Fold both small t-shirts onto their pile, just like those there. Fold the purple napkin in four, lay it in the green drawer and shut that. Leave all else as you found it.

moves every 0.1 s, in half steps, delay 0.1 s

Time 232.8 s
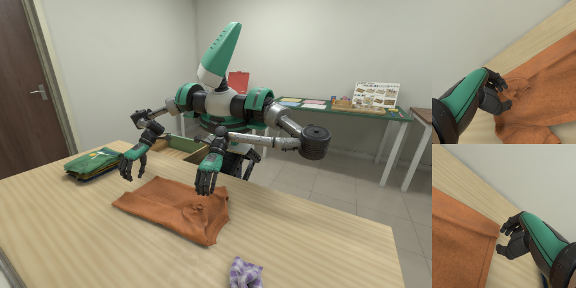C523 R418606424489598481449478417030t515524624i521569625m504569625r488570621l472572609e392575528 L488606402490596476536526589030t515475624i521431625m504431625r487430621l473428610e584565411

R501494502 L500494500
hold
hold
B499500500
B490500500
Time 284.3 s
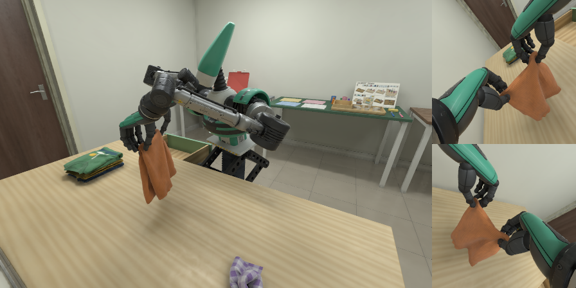C523 R446558422488599490409485461006t516538623i521559625m504558625r487554622l472555610e426517505 L444557391489599511588515455004t516460623i521441626m504442626r487448621l472446610e540548394

R433462540500472509500t500510497i499492498m500497499 L465464540500472509500t500493498i500507498
R431468541500472509500t500512496i499491497e449498584 L463468541500472509500
R432474538500472509500t500514495i499489496m500495498r500499500l500499500e450510583 L463474541500472509500t501491497i500508498
R431478536500472509500t501516494i499487496e454524577 L463480541500472509500t500493498i499507498
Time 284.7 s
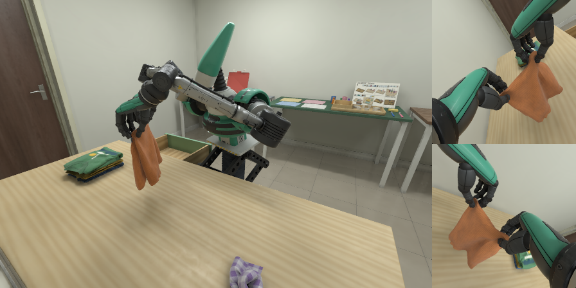C523 R431550430485598487421480443005t517540623i521559626m504558625r487554622l472555610e414516521 L435550400481598508594520474004t515461624i521442626m504442626r487448621l473446610e540546394

R434484533499476507500 L462486538498474508500t501492497
R435488532497478506500m501494498r500499500 L461488536498478508500t501493498l500501500
R434490530495478507500t500516494i499487495l500499500 L460488534497480506500r500501500
R433492528495480507500r500499500 L458488535497480506500
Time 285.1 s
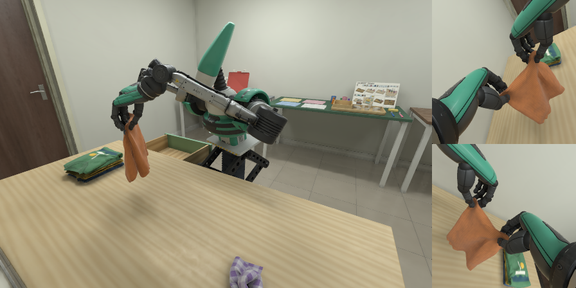C523 R417547437482597483434475429004t518540623i521559626m504558625r487553622l472554610e405521537 L427547408475597503596526491004t515461624i521442626m504442626r487448621l472447610e538543394

R435492527497480506500i499486495r500499500 L458490535495478507500
R437492526497480506500t499517493e489522561 L457492533495478507500t501490496i500508497m500504498e467478507
R436492525497482506500e493520557 L456494532497480506500t501488496i500509497m500505498
R435492523496482505500e495522549 L458492531497482506500t501486495i500510496
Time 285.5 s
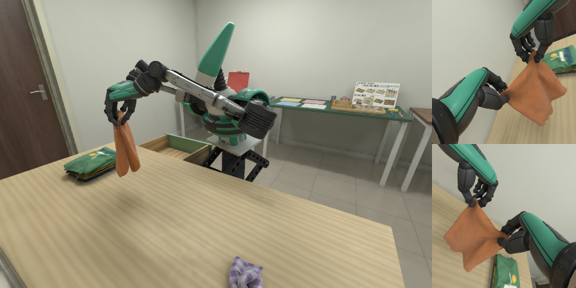C523 R403545442481595477447470421003t518540623i521559626m504557625r487552622l472554610e401527551 L417545415470595496595530506004t515460624i521442626m504442626r487449621l472447610e530540396

R437494522496482505500 L457494529496482505500t502485494i499511496m500506498
R438494521496484505500 L457494529496482505500t502483493m500507497
R439496518496484505500 L458496528497484506500t502482493i499512495
R443496516497484504500r500499500 L460496527497484506500t502483493
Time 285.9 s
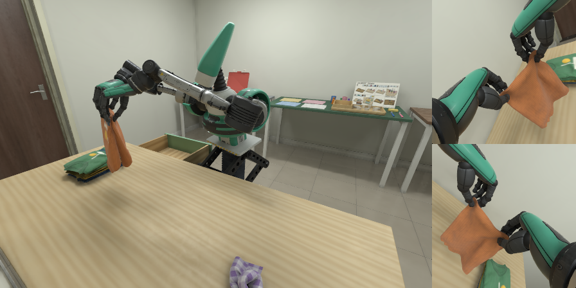C523 R390544446480594472459466415003t518540623i521559626m504557625r487552622l472554610e400532561 L407544421468594490593534518003t515460623i521442626m503442626r487449621l472447610e520536398

R444496515498486505500 L461498524496484505500
R446496514496488505500 L463498523496486505500m501507497
R451498514497488504500 L464498522497486504500
R452498513497488504500 L467500519497486504500e464488522
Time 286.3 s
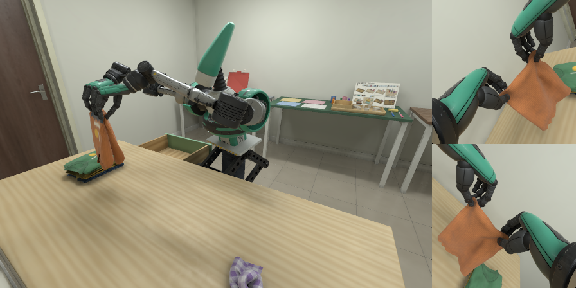C523 R378543449480593468470463412003t518540623i521560626m504557625r487551622l472554610e400536566 L398543426466593484589538527002t515459623i522442626m504442626r487449621l472447610e510534403

R458496510497488504500 L469500518497488504500e469486522
R462498510498490501500 L474500515497490504500
R476500507498494501500 L484500509
hold
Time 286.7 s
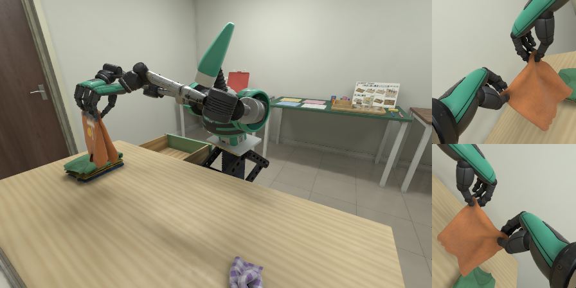C523 R369543451481592466478462410003t519541623i521560626m504557625r487551622l472554610e400538567 L391543430465591480585540533002t515459623i522442626m504442626r487449621l472447610e503531408

hold
hold
hold
hold
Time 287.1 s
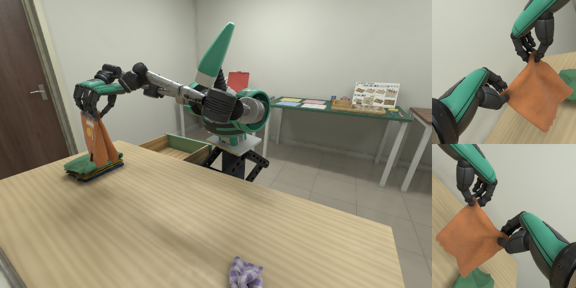C523 R369543451481592465479461410003t519541623i521560626m504557625r487551622l472554610e400539568 L391543430464591480585541533002t515459623i522442626m504442626r487449621l472447610e502531409

hold
hold
hold
hold
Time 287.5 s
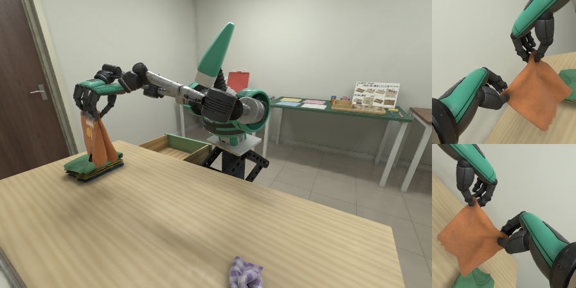C523 R369543451481592465479461410003t519541623i521560626m504557625r487551622l472554610e400539568 L391543430464591480585541533002t515459623i522442626m504442626r487449621l472447610e502531409

hold
hold
hold
hold
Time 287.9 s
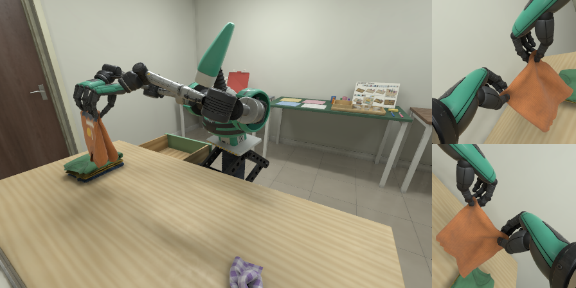C523 R369543451481592465479461410003t519541623i521560626m504557625r487551622l472554610e400539568 L391543430464591480585541533002t515459623i522442626m504442626r487449621l472447610e502531409

hold
hold
hold
hold
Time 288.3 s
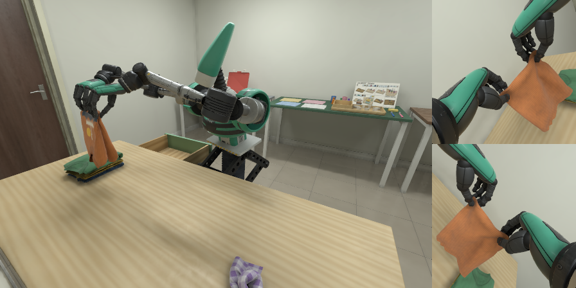C523 R369543451481592465479461410003t519541623i521560626m504557625r487551622l472554610e400539568 L391543430464591480585541533002t515459623i522442626m504442626r487449621l472447610e502531409

hold
R486498499500500500500e501492497 L490500499498500501500
R472500500498498501500 L478500501
R463500503497496502500m500494498 L470502503497502502500
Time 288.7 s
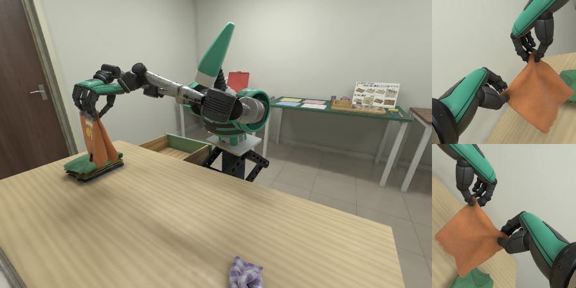C523 R367543451480592465479461410003t519541623i521560626m504557625r487551622l472554610e400538567 L389543430464591479585541533002t515459623i522442626m504442626r487449621l472447610e501531409

R458502503495496503500 L463502504495502503500
R455502502495496503500 L461502504496500505500
R451502502496494505500l501499500 L459502505496500505500
R448502502496494505500m501494497 L459502505494500506500
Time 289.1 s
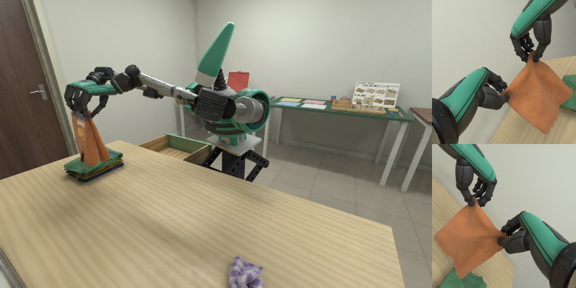C523 R358543452480590461484458411003t519541623i521560626m504557626r487551622l472554610e400540566 L381543432461589477584544532002t515459623i522442626m504442626r487449621l472447610e496532413

R448504502493494504500 L455504505494500506500
R446506503493494504500 L455506505494498506500
R445506501494494506500 L453506506494498506500
R445506501494492506500 L453506506494498506500
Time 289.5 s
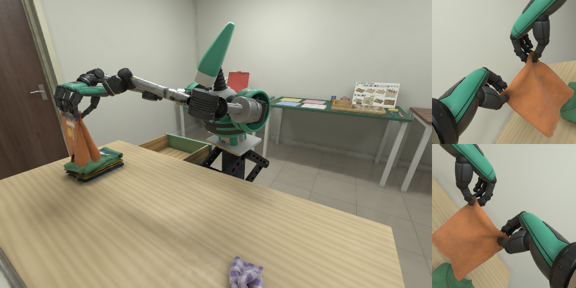C523 R347544452479587456490453412003t519541623i521560626m504557625r487551622l473553610e399542563 L371544433458587473582549530002t515459623i522441626m504442626r487449621l472447610e489533419

R445506501494492506500 L455508505494498506500e472504536
R445508501494494506500 L455510505494498506500e471504539
R445510501491494505500 L455510505493498508500e474504540
R444516502491494505500 L453516506493496508500e469512547
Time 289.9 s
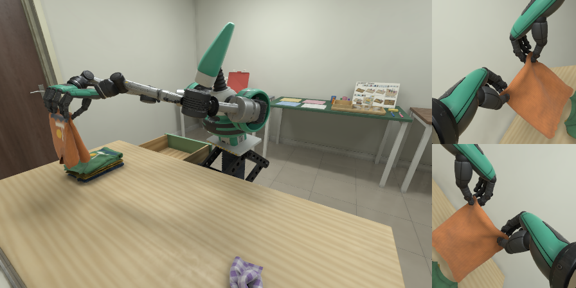C523 R335546452478584451497449414003t519541623i521560626m504557625r487551622l473553610e398545555 L360546434455584469579553529002t515459623i522441626m504442626r487449621l472447610e482533428

R445522504492494507500 L451520507492494507500
R446530503492494507500 L453530506492494507500
R453532501491494505500 L458530503492494507500
R466534501493494504500 L470532503492494507500
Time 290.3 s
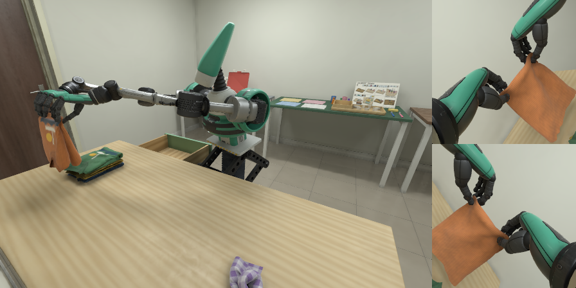C523 R323551452478580444503443418003t519541623i521560626m504557626r487551622l473553610e398546544 L349551436453580463575559529002t515459623i522441626m504442626r487449621l472447610e475537441

R478530501496496505500 L481530504494494506500
R489530501497498504500e520478441 L490530503496496505500
R495530503e505502481 L496530500
R497530504e496518505 L500532500500498500500
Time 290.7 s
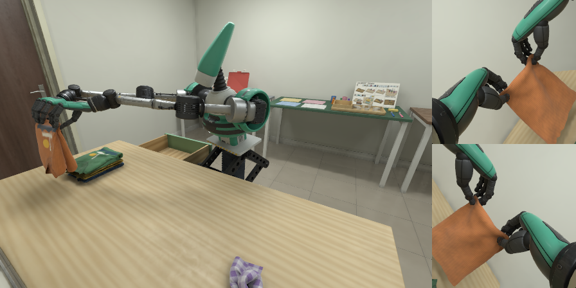C523 R319557452478577441507441420003t519541623i521560626m504557626r487551622l473553610e401543530 L345557437451576458572563529002t515459623i522441626m504442626r487449621l472447610e471541450

R496532505e493520508 L500534500
R497526504e494522517 L503530501
R501526506e488530532 L505528502
R503516505e490526531 L504516500502500499500
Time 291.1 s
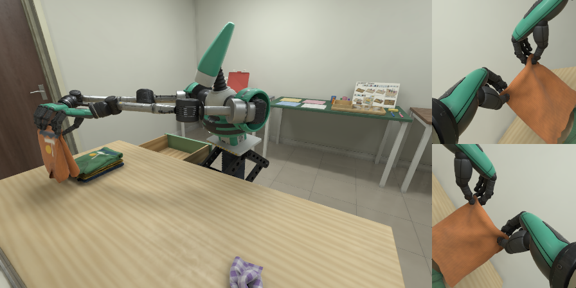C523 R318564452478577441507441420003t519541623i521560626m504557626r487551622l473553610e400547532 L345564438451577458572562530002t515459623i522441626m504442626r487449621l472447610e471544450

L503508501
hold
hold
hold
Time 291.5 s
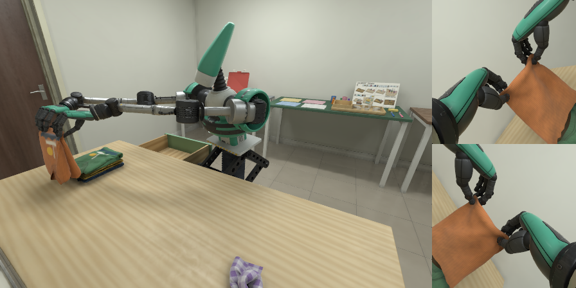C523 R319566453478578441507441420003t519541623i521560626m504557626r487551622l473553610e399551535 L345566438452577458572562530002t515459623i522441626m504442626r487449621l472447610e471545449

hold
hold
hold
hold
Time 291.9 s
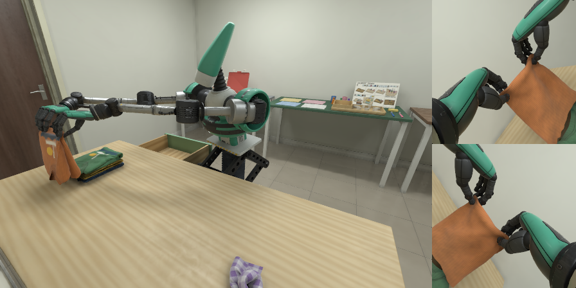C523 R319566453478577441507441420003t519541623i521560626m504557626r487551622l473553610e399551535 L345566438452577458572562530002t515459623i522441626m504442626r487449621l472447610e471545449

hold
hold
hold
hold
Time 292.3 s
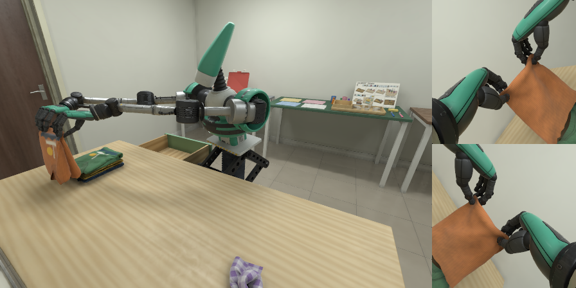C523 R319566453478578441507441420003t519541623i521560626m504557626r487551622l473553610e399551535 L345566438452577458572562530002t515459623i522441626m504442626r487449621l472447610e471545449

hold
hold
hold
hold
hold
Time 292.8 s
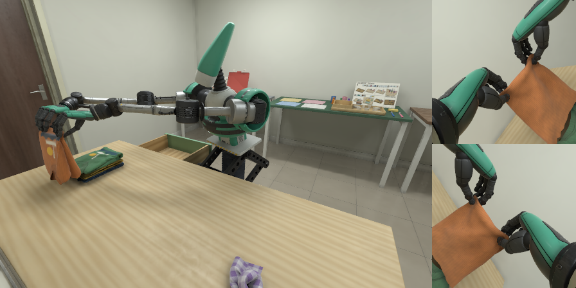C523 R319566453478578441507441420003t519541623i521560626m504557626r487551622l473553610e399551535 L345566438452577458572562530002t515459623i522441626m504442626r487449621l472447610e471545449

hold
R502498503 L504500500
R507496512502500499500 L511500508
R512498521503500498500 L516500516501500497500
R515500526503500498500 L518500520503500496500
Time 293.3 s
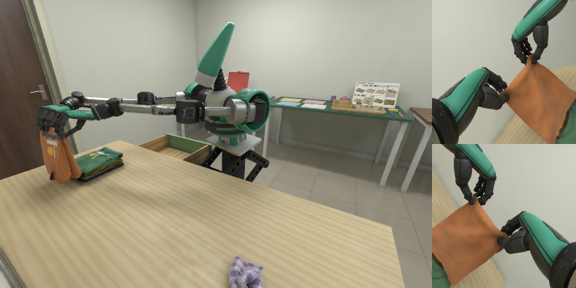C523 R320566454478578442507442419003t519541623i521560626m504557626r487551622l473553610e399552538 L346566439452577458572562530002t515459623i522441626m504442626r487449621l472447610e471545448

R516500525503500498500 L518502520504500495500
R515506523505500497500 L516508521504500495500
R515512523505500497500 L515514519504500495500
R514514524505500497500 L515516519505500497500
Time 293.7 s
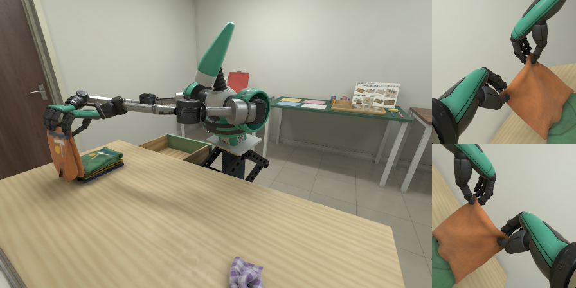C523 R323567459480580444506444417003t519541623i521560626m504557625r487551622l473553610e398555549 L350567444454579460574559532002t515459623i522441626m504442626r487449621l472447610e472545445

R514512524505500497500 L516512521507500496500
R514510524505500497500 L516510521506498494500e503494496
R515508526504500495500 L517510522506500494500
R515510526506500494500 L517510522504500495500
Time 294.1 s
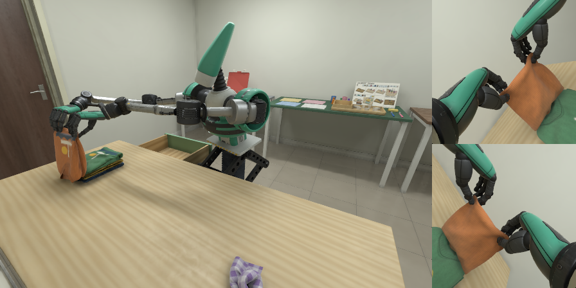C523 R326570464481583447505447415003t519541623i521560626m504557625r487551622l473553610e398557556 L353570449456582463575556534002t515459623i522441626m504442626r487449621l472447610e473545444

R515510526507500496500 L517512522504500495500
R515510526505500497500e504496537 L515512523504500495500
R516510528505500497500 L515510523506500494500
R516510528505500497500 L516510525506500494500
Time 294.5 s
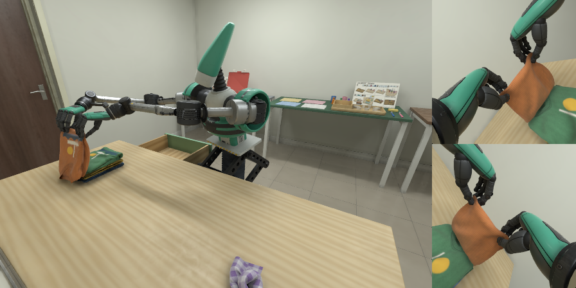C523 R329573469483585450504450413003t519541623i521560626m504557625r487551622l473553610e399557563 L356573455458584466577553536002t515459623i522441626m504442626r487449621l472447610e473545443

R516510528505500497500 L516512525504500495500
R515512526505500497500 L518516524504500495500
R515514526505500497500 L516516525504500495500
R515518526505500497500 L515516523504498495500e498498505
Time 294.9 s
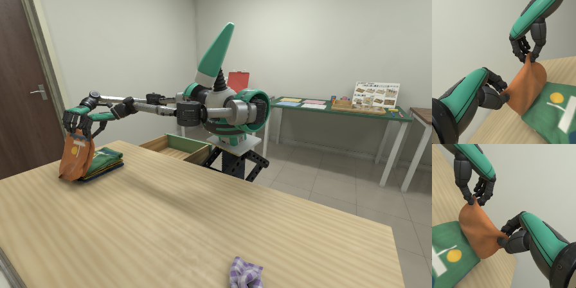C523 R332575475485587453503453412003t519541623i521560626m504557625r487551622l473553610e400558570 L359575460460586469578549538002t515459623i522441626m504442626r487449621l472447610e473546442

R515518526 L516518525
R515518526503500496500 L518518524503500496500
R515520526504500495500 L517522522504500495500
R514520524505500497500 L516520521
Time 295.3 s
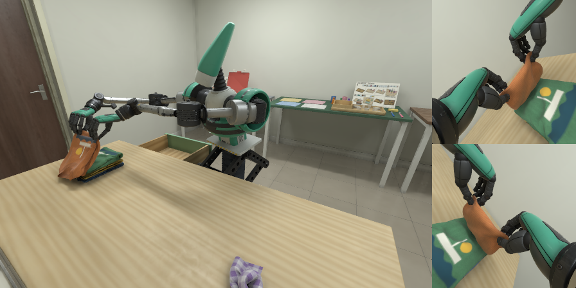C523 R335579480486588455503455411003t519541623i521560626m504556625r487551622l473553610e402558576 L362579466462588471579547539002t515459623i522441626m504442626r487449621l472447610e473547443

R514522524505500497500 L514522522503500498500
R514522524 L514522522503500496500
R513522523503498498500 L516524521503498496500
R512522521 L514524522
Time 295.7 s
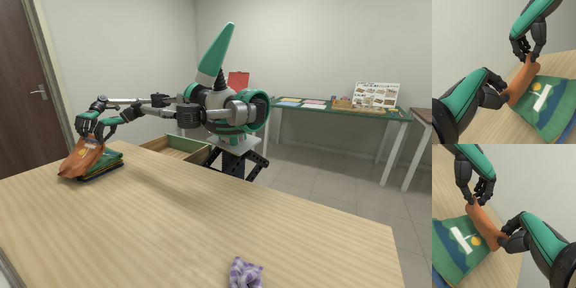C523 R338584485488590458502458409003t519541623i521560626m504556625r487551622l473553610e404559581 L365584470464589472580545540002t515459623i522441626m504442626r487449621l472447610e472549444

R513524520 L513526520503500496500e499528503
R512526521503500498500 L514526517
R512526521 L514526517503500498500
R511524519 L513526518
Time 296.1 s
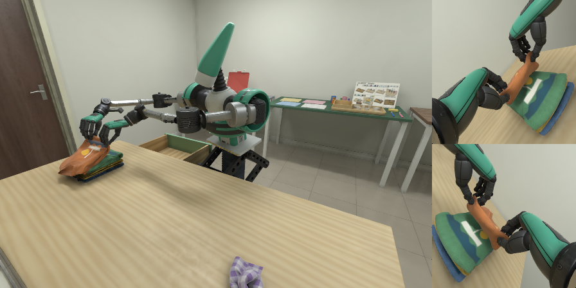C523 R341590489489591459503459409003t519541623i521560626m504556625r487551622l473553610e406559585 L367589475465590474580543541002t515459623i522441626m504442626r487449621l472447610e472553445

R511524519502500499500 L513526518
R511524519 L513526518501500497500
R511524519 L512526516e499522507
R510524517 L512526516e501530506
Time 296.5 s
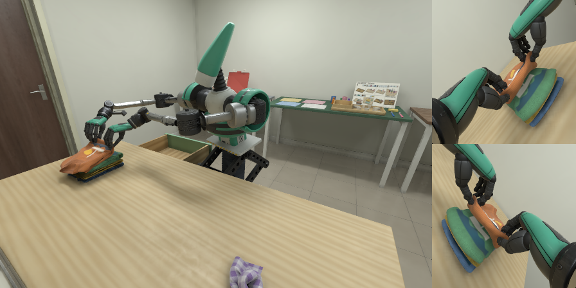C523 R343595493489591460503460409003t519541623i521560626m504556625r487551622l473553610e408559588 L370595479465590475580542542002t515459623i522441626m504442626r487449621l472447610e472556446

R509522516 L512522514e501526506
R506514510 L509514509
hold
L503502501
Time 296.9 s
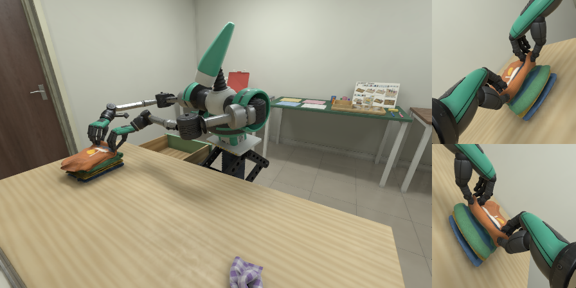C523 R344599496489591460503460409003t519541623i521560626m504556625r487551622l473553610e409559591 L371599481466590475580542542002t515459623i522441626m504442626r487449621l472447610e472561447

R501500502
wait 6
R502500503500500500500 L504502503498500501500
R504502507498500501500 L505504504
R505502509497500502500 L508504507497500502500
